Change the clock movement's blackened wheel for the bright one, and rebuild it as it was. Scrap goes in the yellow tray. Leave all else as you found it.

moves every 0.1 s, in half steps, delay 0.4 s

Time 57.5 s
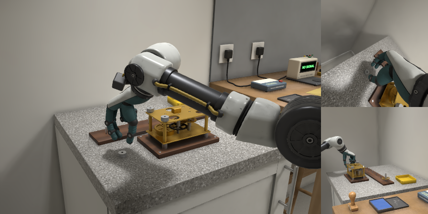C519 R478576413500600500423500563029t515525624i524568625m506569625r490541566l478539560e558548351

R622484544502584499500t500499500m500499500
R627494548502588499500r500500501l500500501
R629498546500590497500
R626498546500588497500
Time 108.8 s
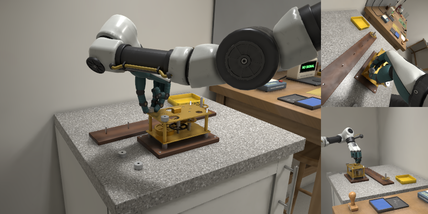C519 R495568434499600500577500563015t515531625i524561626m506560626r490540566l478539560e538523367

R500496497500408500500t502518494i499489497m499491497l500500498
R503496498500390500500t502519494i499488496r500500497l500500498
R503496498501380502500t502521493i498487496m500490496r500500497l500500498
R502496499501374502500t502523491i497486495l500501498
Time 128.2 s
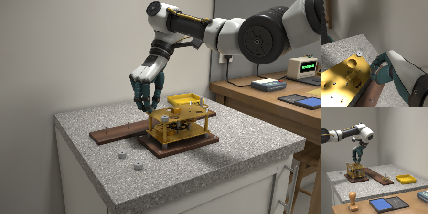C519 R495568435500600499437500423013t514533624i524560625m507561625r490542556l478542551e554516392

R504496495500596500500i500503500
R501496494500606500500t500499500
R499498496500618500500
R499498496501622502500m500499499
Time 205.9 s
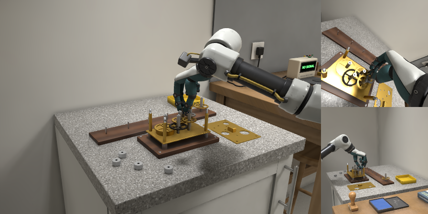C519 R519571446495600508445491583001t516538623i524555626m506553625r490540559l479539554e595550375

R493438515r500500501
R482444543l500500501
R467464574500498500500
R460492594
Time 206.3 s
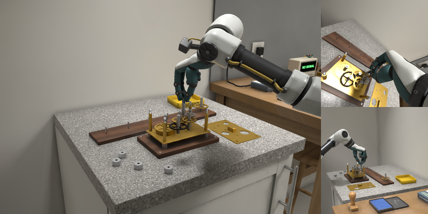C519 R519560446495600508445490583002t515538623i524555626m506554625r490541559l478540553e594548379

R464524586t501503499m500499500
R476548555
R489548523t501504499i499496499
R498528504t501504499i499496498m500499500r500501499l501500499
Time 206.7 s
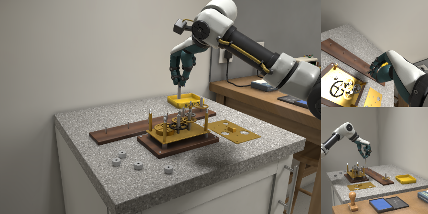C519 R514555458495600508445491583002t515538624i524555626m506554625r490541560l478540554e585541386

Rt501503499
Rt501502500i499497499
Rr500500501l500500501
R499500498
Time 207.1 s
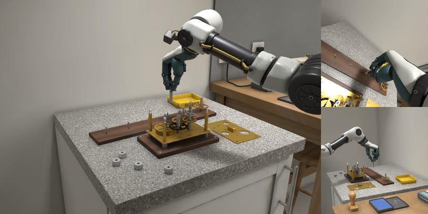C519 R511563466495600508445491583000t515539623i524555626m506553625r490541560l478540554e580540387

R494508509t501504499i499496499
R490520520502500499500
R491532519
R496538508
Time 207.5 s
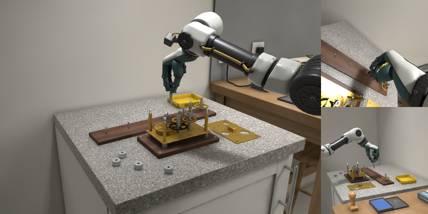C519 R511563466495600508445491583001t515538624i524555626m506553625r490542560l479540554e580540386

R499534498
R500526497
R502514496
hold
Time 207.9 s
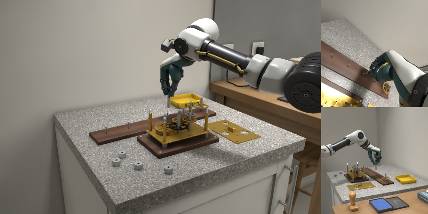C519 R509569469496600508445491583001t515538624i524555626m506553625r490542560l479540554e577539386

Rt502505498i499496498
R500502497i499495498r500500499
Rl500500499
R500494497m500499500
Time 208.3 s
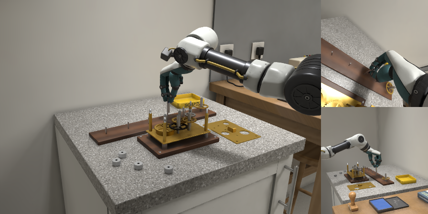C519 R509573469495599509445490583000t515539624i524555626m506553625r490542560l479540554e577540386

R500482497r499500499
R504470495
R504458489t501503500i498496499m500500501
R509458481
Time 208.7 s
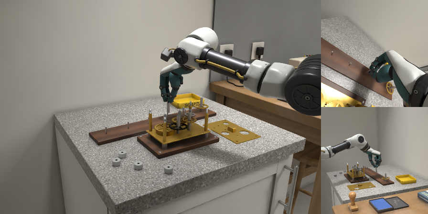C519 R509573469495600509445490583000t515539623i525555626m506553625r490542559l478540554e577540386

R508458477r500500501l501500501
R507466480m500500499
R506478488
hold
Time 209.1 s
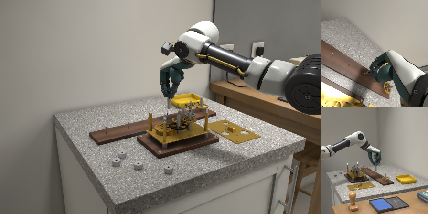C519 R510567468495600509445490583000t516539624i524555626m506553626r490542559l478540553e579540386

hold
hold
R495504506493500500500
R491512514488500501500
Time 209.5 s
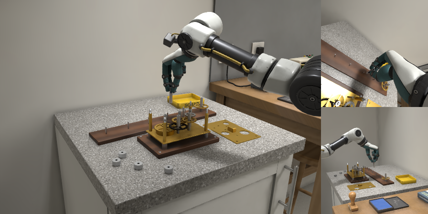C519 R511563466495600509445490583000t516539624i524555626m506553625r490542560l479540554e580540386

R489522518488500504500
R491528514491500504500
R495530506
R500528500
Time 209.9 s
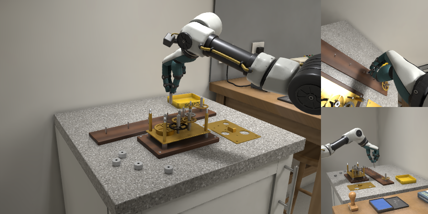C519 R510564467495600505445494583000t516539624i524555626m506553625r490542560l479540554e578538387

R502524496
R502520496
hold
hold
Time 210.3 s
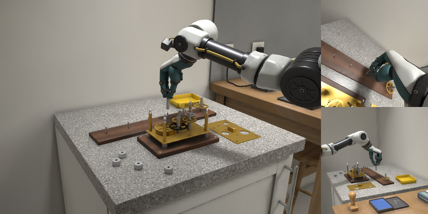C519 R508571469493600500445496583000t516539624i524555626m506553625r490542560l479540554e576537388

R500498497
hold
hold
R502510499
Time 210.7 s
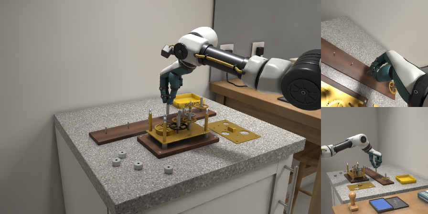C519 R508574469493600500445496583000t516539624i524555626m506553625r490542560l479540554e576538388

R501524502t501503499i499496499
R500524500t500501500i500499500
R499512498t500499500i500501500m500501500
R500500497t500497500i500503500m500503500
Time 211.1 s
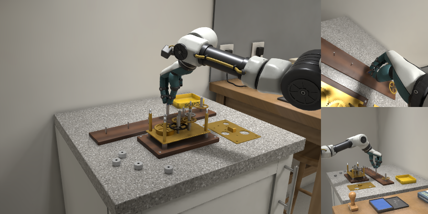C519 R508575469493600500445496583000t516539624i524555626m506553625r490542560l479540554e576538387

Rt500495500i500505500m500506500
Rt500492500i500507499m500509500r500500502l500500502
Rt500494500i500504499r500499504
Rt500498500r500499505
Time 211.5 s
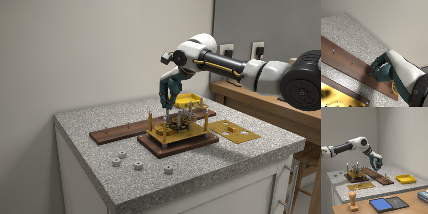C519 R508578470493600500445496583003t515538624i524557626m506553625r490542560l479540554e576538387

R500486497m500501501r500499503l500500502
R500470497i500499500r500500502
R500456497l500500502
R500452497r500500501
